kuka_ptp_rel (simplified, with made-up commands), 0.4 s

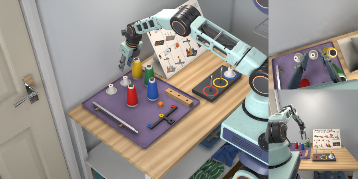R joints -6 67 -14 59 19 34 -8, 786 -14 118, 38 -2 -93, -5 -100 1, 44. Torso joints 439. Base. Camera -394 1028 1287, 56 -52 -65, -72 -69 -7

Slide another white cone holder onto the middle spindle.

PTP_REL {A1 0.31, A2 3.77, A3 0.82, A4 -3.62, A5 -0.40, A6 -0.35, A7 -0.98}
